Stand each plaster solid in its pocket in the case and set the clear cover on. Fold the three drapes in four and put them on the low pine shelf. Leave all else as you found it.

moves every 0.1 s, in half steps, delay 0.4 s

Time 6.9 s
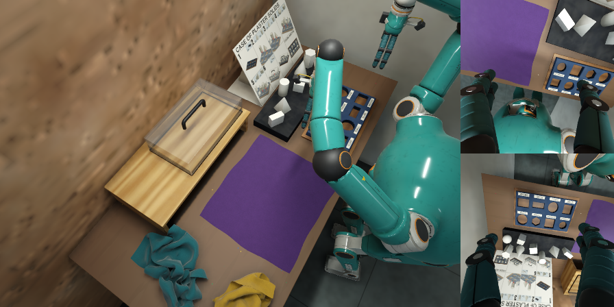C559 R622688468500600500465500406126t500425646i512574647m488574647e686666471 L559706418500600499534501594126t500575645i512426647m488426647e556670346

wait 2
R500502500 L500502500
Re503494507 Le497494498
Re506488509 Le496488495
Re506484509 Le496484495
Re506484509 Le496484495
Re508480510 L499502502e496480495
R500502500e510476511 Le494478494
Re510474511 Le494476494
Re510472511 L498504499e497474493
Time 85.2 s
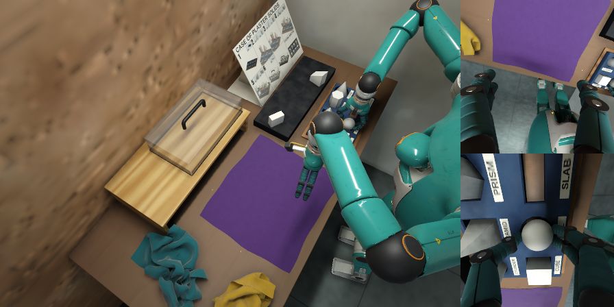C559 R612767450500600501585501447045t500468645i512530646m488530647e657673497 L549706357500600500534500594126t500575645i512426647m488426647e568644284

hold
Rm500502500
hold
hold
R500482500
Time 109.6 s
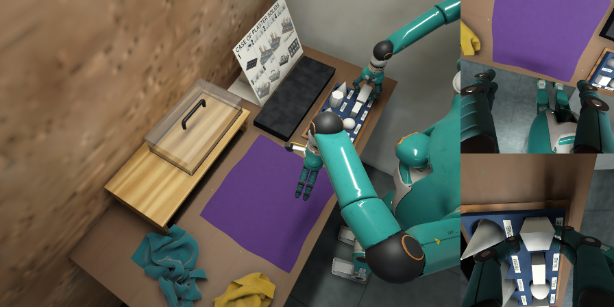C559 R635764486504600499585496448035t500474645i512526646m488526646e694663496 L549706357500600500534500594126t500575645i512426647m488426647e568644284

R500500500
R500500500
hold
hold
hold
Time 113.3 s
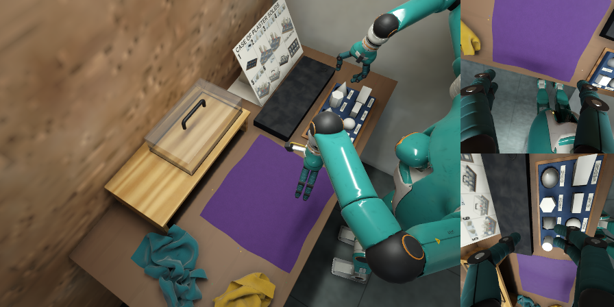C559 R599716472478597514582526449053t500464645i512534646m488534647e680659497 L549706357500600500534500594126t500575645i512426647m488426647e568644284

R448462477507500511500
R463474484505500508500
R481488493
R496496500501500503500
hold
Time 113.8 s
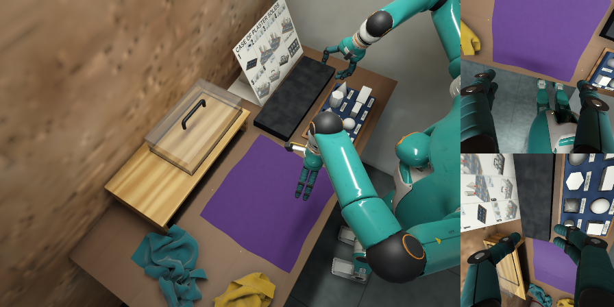C559 R581704465467592521578539451053t500464645i512534646m488534647e663658495 L549706357500600500534500594126t500575645i512426647m488426647e569644284

hold
hold
B501502499
B502505499
R499500497 B502508498
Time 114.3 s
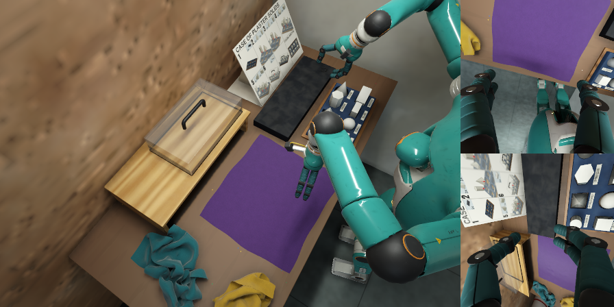C559 R577701464464591522577542451053t500464645i512534646m488534647e658657494 L549706357500600500534500594126t500575645i512426647m488426647e569644284

B503511497
R499500497 B505514495
B506518494
B507521494
B508523493
B509525492
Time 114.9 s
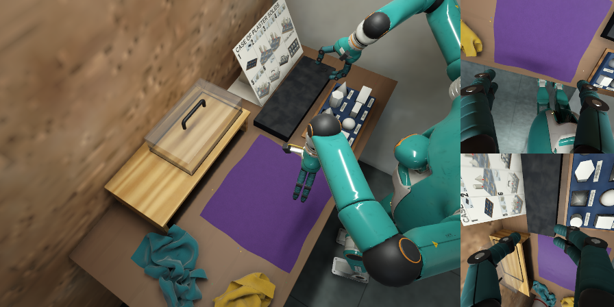C559 R576701461464591522576542451053t500464645i512534646m488534647e657657491 L547706355500600500534500594126t500575645i512426647m488426647e566644282

B509528492
B510530491
B511532490
B512534490
B512535490
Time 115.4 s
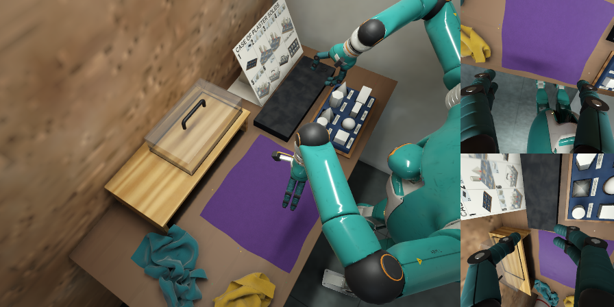C559 R571701454465591523575542449053t500464645i512534646m488534647e652657482 L539706348500600500537500593126t500575645i512426647m488426647e556644275

B512536489
B513537488
B513538488
B513539488
B513538489
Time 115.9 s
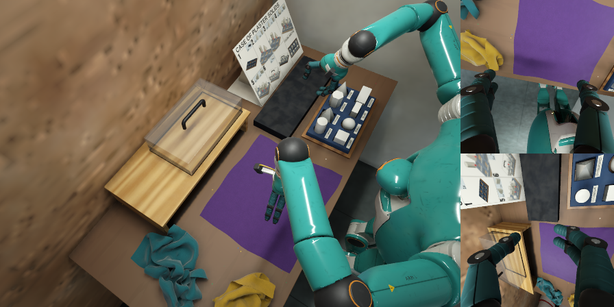C559 R562701442466591525573542446053t500464645i512534646m488534647e645657467 L527706338500600500540500592126t500575645i512426647m488426647e541644264

B513538489
B513537489
B512536488
B512536489
B512535490
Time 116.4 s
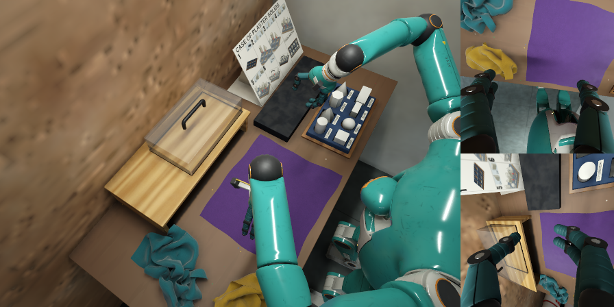C559 R552701430467591526571542443053t500464645i512534646m488534647e635657451 L512706327500600500544500590126t500575645i512426647m488426647e523644253

B511533490
B510530490
B510528491
B509527492
B508524493
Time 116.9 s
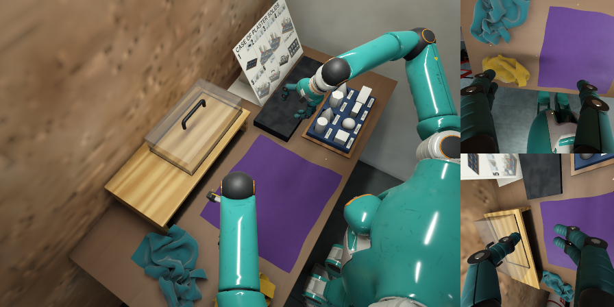C559 R541701418468591528568542440053t500464645i512534646m488534647e626657435 L497706317500600500548500588126t500575645i512426647m488426647e505644242

B507521494
B506518494
B505516495
B504513496
B503509498
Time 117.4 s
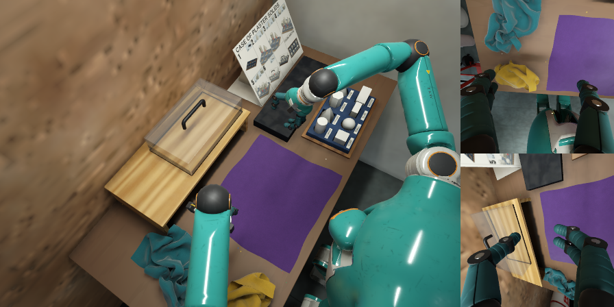C559 R533701409469591529566542438053t500464645i512534646m488534647e618657424 L485706310500600500551500586126t500575645i512426647m488426647e491644235

B502506498
hold
hold
hold
hold
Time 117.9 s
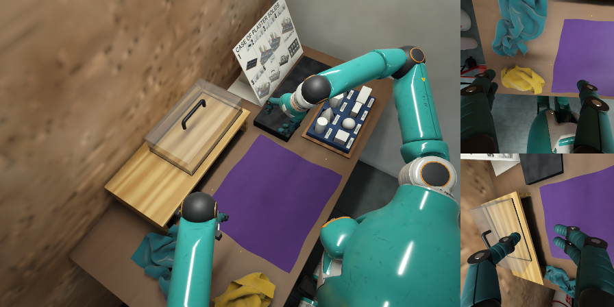C559 R528701405469591529565542437053t500464645i512534646m488534647e614657418 L479706306500600500552500585126t500575645i512426647m488426647e483644231

hold
R484500503502498501500t500503500i500498500m500498500
R468500508t500505500i500495500m500495500
R449500512501496503500t500505500
R436500513502494505500t500502500i500499500m500499500
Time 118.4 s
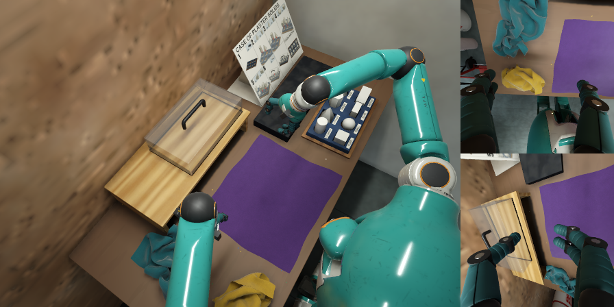C559 R529701405469591529565542437053t500464645i512534646m488534647e614657418 L479706306500600500552500585126t500575645i512426647m488426647e483644231

R431498516504494506500t500507498i500495499m500495499
R431498516504494506500t500503500i500498500m500498500
R431498516504492506500t500506499i500495499m500495499
R431500516504492506500t500498501i500501501m500501501
R431500516504494506500
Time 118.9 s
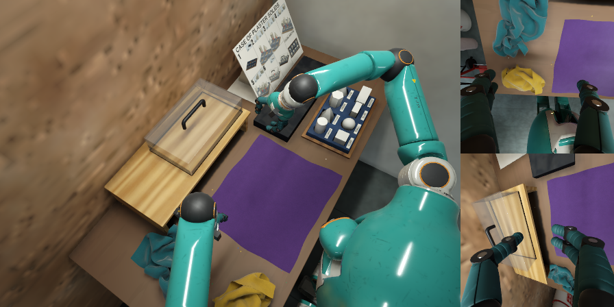C559 R518701407467590529566544439045t500469646i512531646m488530647e606659417 L479706306500600500552500585126t500575645i512426647m488426647e483644231

R431498516504494506500
R431496516504494506500e453500483
R431498516504494506500
R431500516504494506500
R431498516504494506500
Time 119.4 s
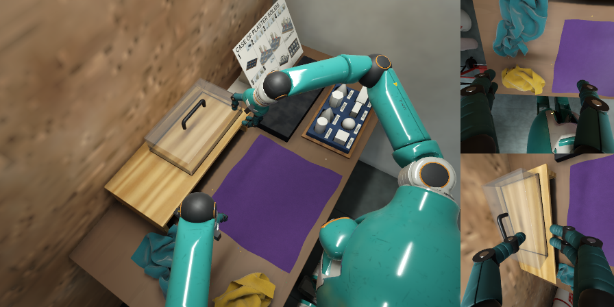C559 R499701412461587530568549445040t500472645i512528647m488528647e592661415 L479706306500600500553500585126t500575645i512426647m488426647e483644231

R431500516505494504500
R431502516504494506500
R434514519504494506500
R441528522503496503500
R451544523
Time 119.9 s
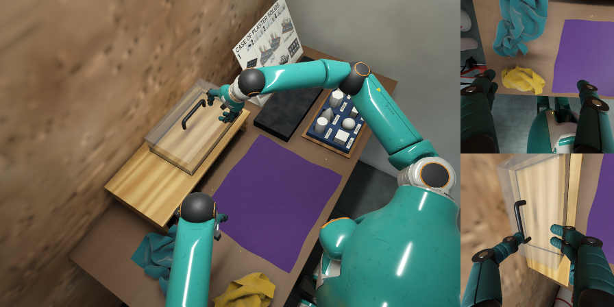C559 R479701416456584531569554451041t500470646i512529647m488529647e578663409 L479706306500600500552500585126t500575645i512426647m488426647e483644231

R458550521501500503500
R471544517
R481532512
R492516506
R497506501
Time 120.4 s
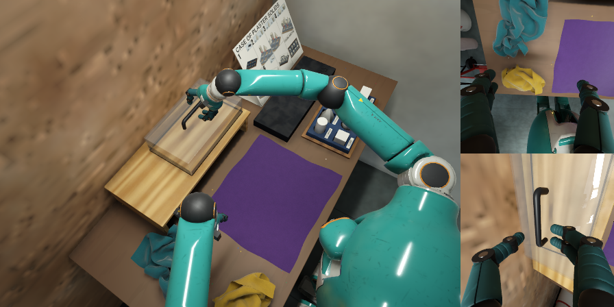C559 R462706422453583531569556455042t500470646i512529647m488529647e564668400 L479706306500600500552500585126t500575645i512426647m488426647e483644231

hold
hold
R504502501
R507502505
R509504505
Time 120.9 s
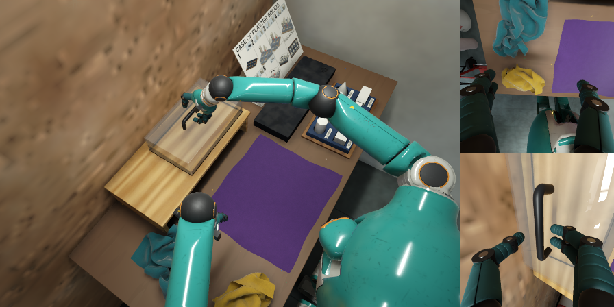C559 R458714424452582531569557456042t500470646i512529647m488529647e560672397 L479706306500600500553500585126t500575645i512426647m488426647e483644231

R509504505
hold
R502500501
hold
hold
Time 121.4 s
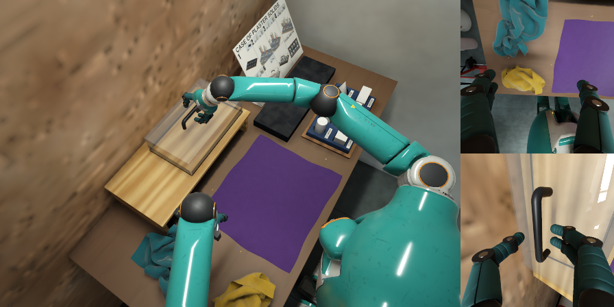C559 R459714425452582531569557456042t500470646i512529647m488529647e561673398 L479706306500600500552500585126t500575645i512426647m488426647e483644231

Rt500505500i500494500m500494500
hold
Rt500505500i500494500m500494500
Rt500505500i500494500m500494500
Rt500505500i500494500m500494500
Rt500505500i500494500m500494500
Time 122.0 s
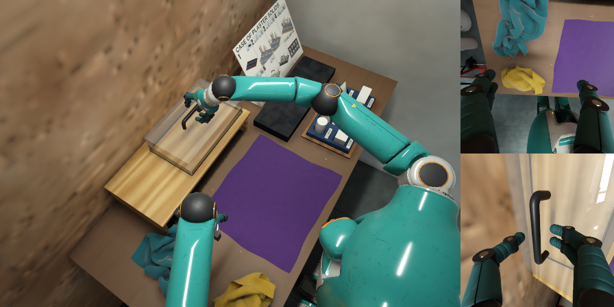C559 R460714426452582531569557456037t500473646i512527647m488527647e562673399 L479706306500600500552500585126t500575645i512426647m488426647e483644231

Rt500505500i500494500m500494500
Rt500505500i500494500m500494500
Rt500505500i500494500m500494500
Rt500505500i500494500m500494500
Rt500501500i500494500m500493500
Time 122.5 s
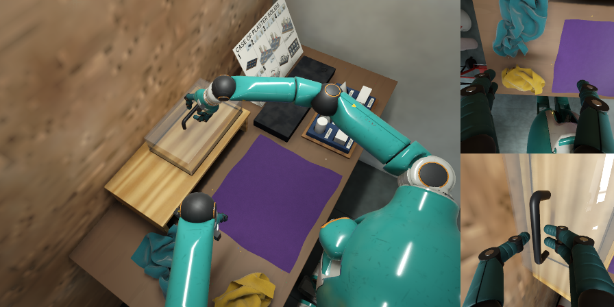C559 R460714426452582531569557456021t500480645i512518647m488518647e562673399 L479706306500600500552500585126t500575645i512426647m488426647e483644231

Rt500505498i500495498m500495498
Rt500515493i500489494m500488494
Rt500524487i500483490m500482490
Rt500525486i500481490m500481490
Rt500524487i500481491
Rt500524488m500481491
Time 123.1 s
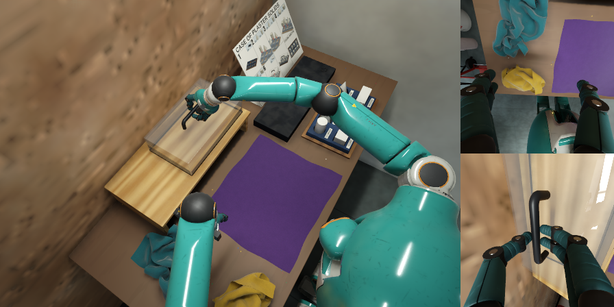C559 R460714425452582531569557456010t500484646i512512647m488511648e562673399 L479706306500600500552500585126t500575645i512426647m488426647e483644231

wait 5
R503496499
hold
hold
hold
R500494500
R500492500
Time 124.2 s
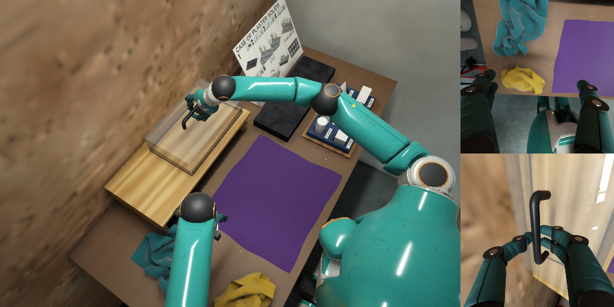C559 R460715426452582531569557456008t500486645i512511646m488511647e562673399 L479706306500600500552500585126t500575645i512426647m488426647e483644231

R501486498
R501482498
R501482498t500523488m500479490
R503480499
R503480499
R500482500
R500488500
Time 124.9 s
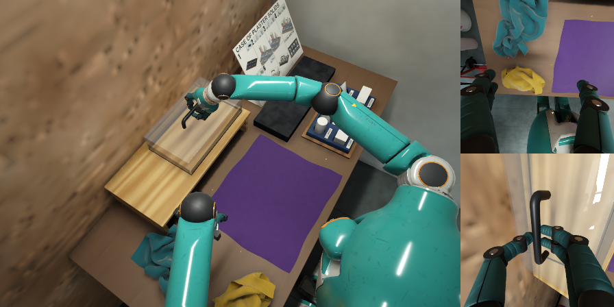C559 R460713426452582531569557455008t500487645i512512646m488511647e562672399 L479706306500600500553500585126t500575645i512426647m488426647e483644231

R501490498
R503492499
hold
hold
hold
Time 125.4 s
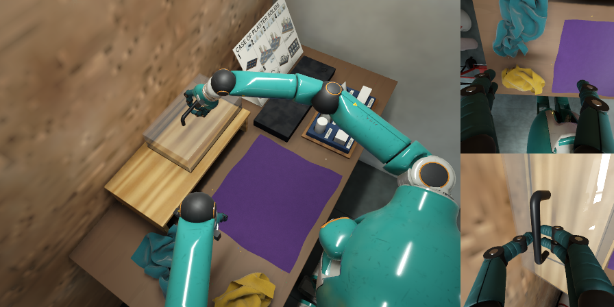C559 R460709426452582531569557455008t500487645i512512646m488511647e561670399 L479706306500600500552500585126t500575645i512426647m488426647e483644231

hold
hold
hold
R500498500
hold
R501498498
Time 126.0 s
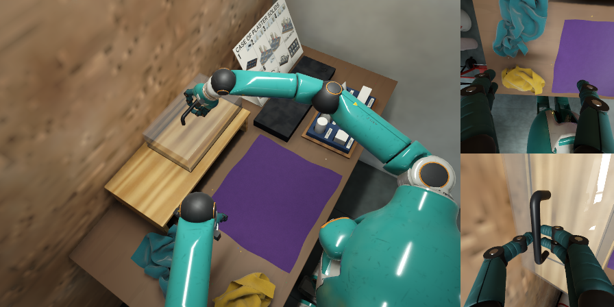C559 R460708426452582531569557455008t500487645i512512646m488511647e561670399 L479706306500600500552500585126t500575645i512426647m488426647e483644231

hold
hold
R515496495
R527496489
R541496485
R552494480
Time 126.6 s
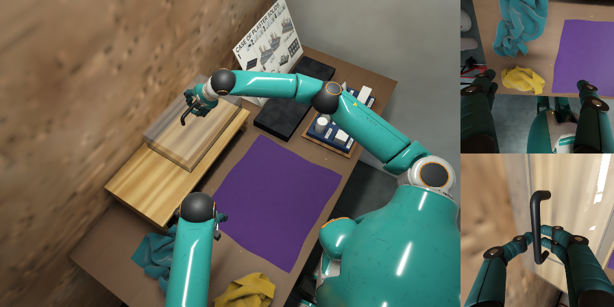C559 R460709426452582531569557455008t500487645i512512646m488511647e561670398 L479706306500600500552500585126t500575645i512426647m488426647e483644231

R557494478
R557494478
R556496480
R556496480
R554494479
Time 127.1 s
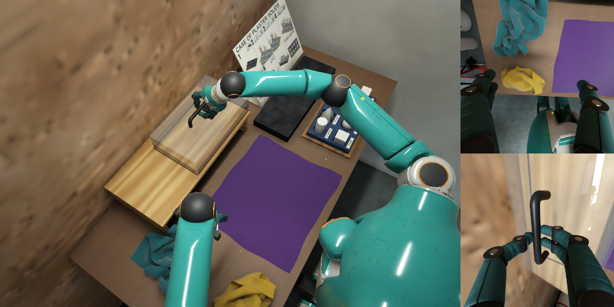C559 R468708423452582531569558456008t500487645i512512647m488511647e570669405 L479706306500600500553500585126t500575645i512426647m488426647e483644231

R554494479
R556496480e546486514
R556496480e547486512
R555494482e547488512
R559498485
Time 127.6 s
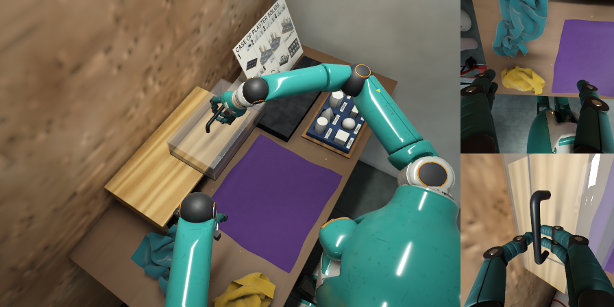C559 R483708417452582532569558456008t500487645i512512647m488511647e584667413 L479706306500600500552500585126t500575645i512426647m488426647e483644231

R557496489
R558494491
R560496494
R558498497
R557498501
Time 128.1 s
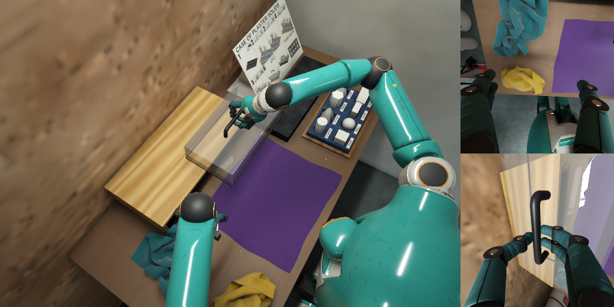C559 R497708412452582532569558456008t500487645i512512647m488511647e597665417 L479706306500600500552500585126t500575645i512426647m488426647e483644231

R558498504
R557498508t500522489m500479489
R558498510
R557498514500498500500
R555498518
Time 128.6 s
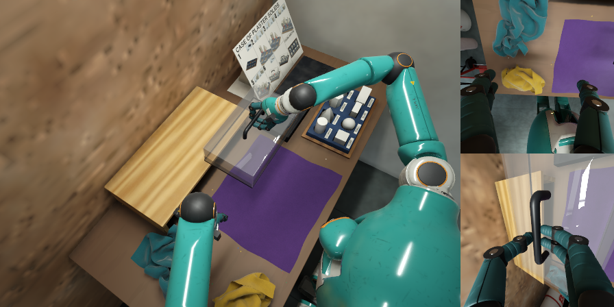C559 R514708411452582532568558456008t500487645i512512647m488511647e612663419 L479706306500600500552500585126t500575645i512426647m488426647e483644231

R554498521
R553498523
R553500525501500498500
R550500526
R549500528
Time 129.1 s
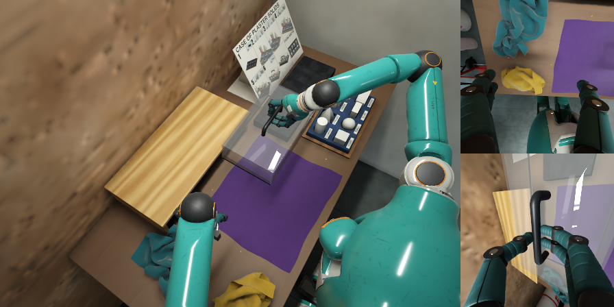C559 R530708414451582531569558456008t500487645i512512647m488511647e629661418 L479706306500600500552500585126t500575645i512426647m488426647e483644231

R549500528
R549500528
R549498530
R549498530
R549498530
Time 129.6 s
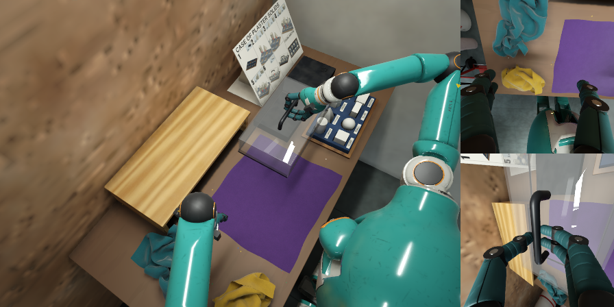C559 R544709422452582531569557456008t500487645i512512647m488511647e646658412 L479706306500600500552500585126t500575645i512426647m488426647e483644231

R551500531e543494469
R551500531
R549498528
R549500530
R549500530
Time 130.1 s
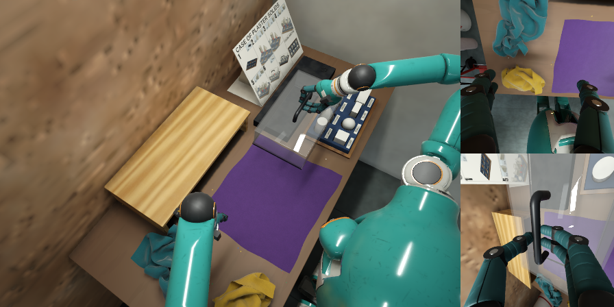C559 R558710430452582531569557456008t500487645i512512647m488511647e659654403 L479706306500600500552500585126t500575645i512426647m488426647e483644231

R549498530
R549498530
R549498530
R549500528e523506478
R549498530e520508480
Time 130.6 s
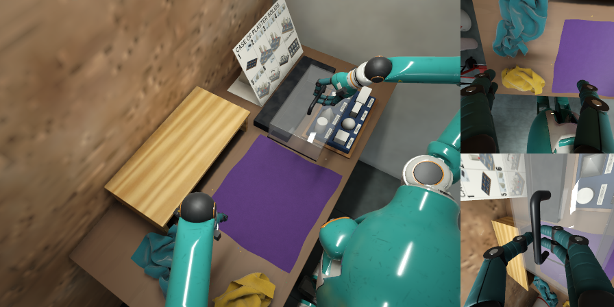C559 R571711438452582531569557456008t500487645i512512647m488511647e669653395 L479706306500600500552500585126t500575645i512426647m488426647e483644231

R549498530e517506481
R551500531
R551498531503500499500
R549500528
R549500528
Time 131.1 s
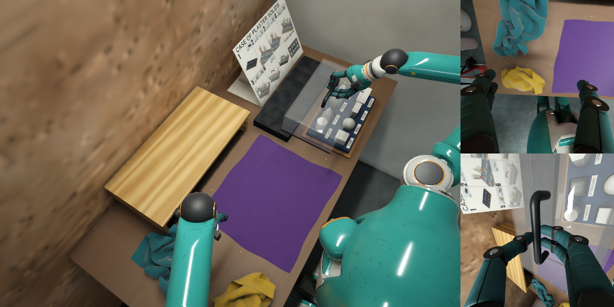C559 R585711447451582530569557456008t500487645i512512647m488511647e675653389 L479706306500600500553500585126t500575645i512426647m488426647e483644231

R549498530
R551498531
R549500530
R544510526e507516498
R535522521
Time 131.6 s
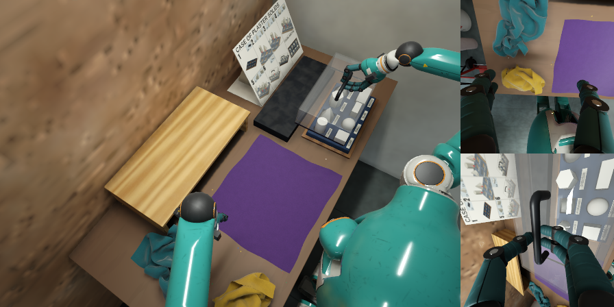C559 R599712455452582531570557457008t500487645i512512647m488511647e679654384 L479706306500600500552500585126t500575645i512426647m488426647e483644231

R519526511
R506522502
R499512497
hold
hold
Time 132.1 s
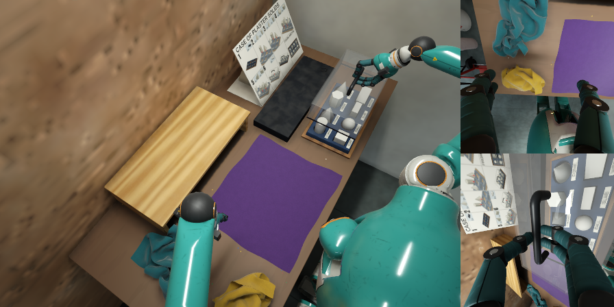C559 R611716462452582530570557457008t500487645i512512647m488511647e681657384 L479706306500600500552500585126t500575645i512426647m488426647e483644231

hold
R503500499
R503506499
R501510496499500497500
R501514496
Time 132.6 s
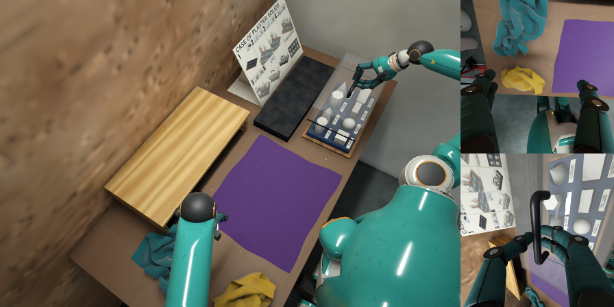C559 R612719463452582531570557457008t500487645i512512647m488511647e680657384 L479706306500600500552500585126t500575645i512426647m488426647e483644231

R501516496
R501516496498498499500i500479490m500478489
R501516498
R500516500500500500500
R501518498
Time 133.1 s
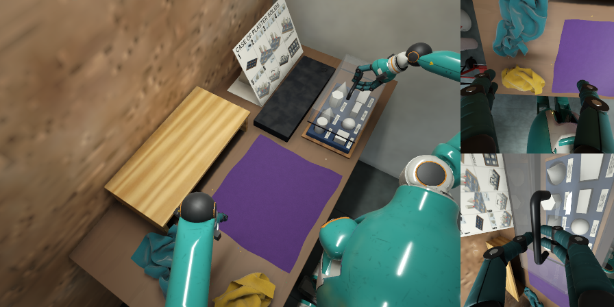C559 R612722463453583530570556456008t500487645i512512647m488511647e680657385 L479706306500600500552500585126t500575645i512426647m488426647e483644231

R501516498
R503516499
R503516499
R501516498
R501516498
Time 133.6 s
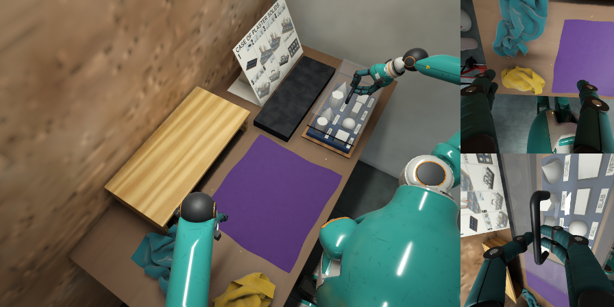C559 R612728462453583529571555457008t500487645i512512647m488511647e679658386 L479706306500600500552500585126t500575645i512426647m488426647e483644231

R500516500e500508506
R500516500e500508506
R501512498e499504504
R501508498e497502501
R501502498
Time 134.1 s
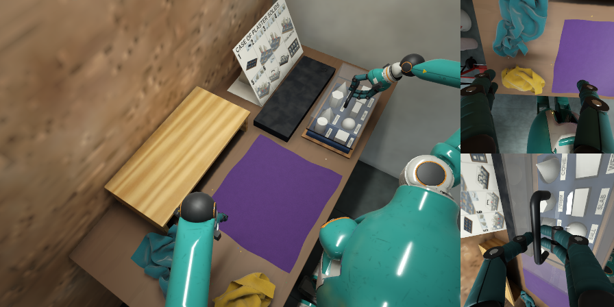C559 R612734462453583529571555457008t500487645i512512647m488511647e678658387 L479706306500600500552500585126t500575645i512426647m488426647e483644231

hold
hold
hold
hold
hold
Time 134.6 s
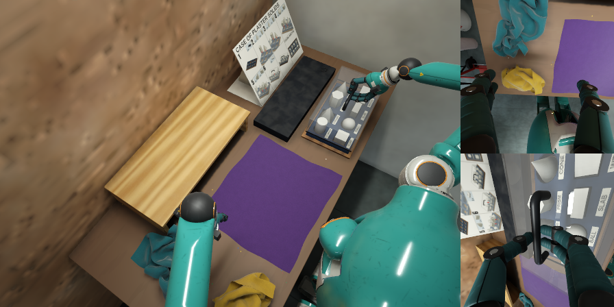C559 R612737462453583529571555457008t500487645i512512647m488511647e678659388 L479706306500600500552500585126t500575645i512426647m488426647e483644231

R500500500
R500504500
R501504498
R501504498
R501504498
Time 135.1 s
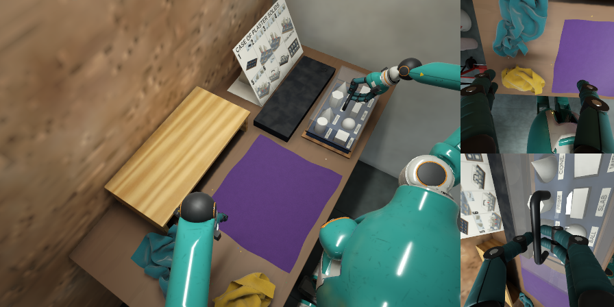C559 R612737462453583529571555457008t500487645i512512647m488511647e678659388 L479706306500600500552500585126t500575645i512426647m488426647e483644231

R500504500
R500504500
R500504500
R501504498
R499504497
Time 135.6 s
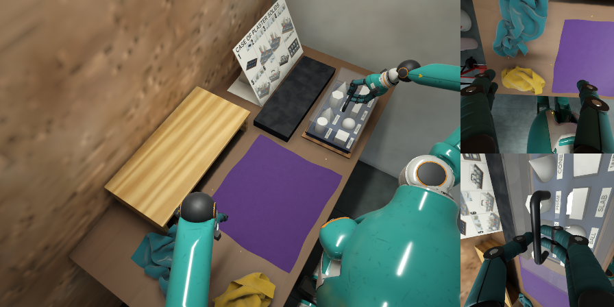C559 R612740462453583529571555457008t500487645i512512647m488511647e677660389 L479706306500600500552500585126t500575645i512426647m488426647e483644231

R499504497
R500506500
R502506501t500521490
R500504500
R501504498
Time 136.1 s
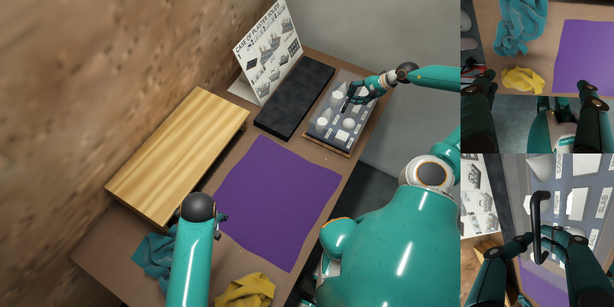C559 R612742462453583529571555457008t500487645i512512647m488511647e677660390 L479706306500600500553500585126t500575645i512426647m488426647e483644231

R501504498500502500500
R501506498
R501508498
R500496500500500500500
hold
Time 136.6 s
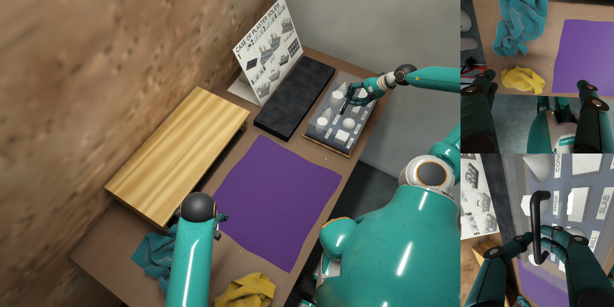C559 R612744462453583529571556457008t500486645i512512646m488511647e676660391 L479706306500600500552500585126t500575645i512426647m488426647e483644231

R500498500
hold
hold
hold
R500500500t500518492i500484493m500483492
